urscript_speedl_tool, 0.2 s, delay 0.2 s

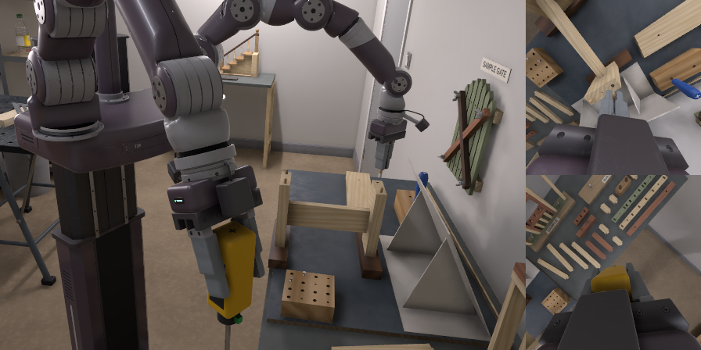R -13 324 433, 28 92 -27, -69 0 -72, 46. L 347 444 1115, 0 100 0, 78 0 62, 6. Base. Camera 1572, 2 41 91, 100 -6 0

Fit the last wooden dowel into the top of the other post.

speedl(in_tool([0.000, 0.002, 0.000, 0.00, 0.00, 0.00]), a=5) # right
rq_move(157) # right
speedl(in_tool([0.009, -0.008, 0.089, 0.00, 0.00, 0.00]), a=5) # left
rq_move(255) # left
set_base([0.000, 0.000, 0.00])
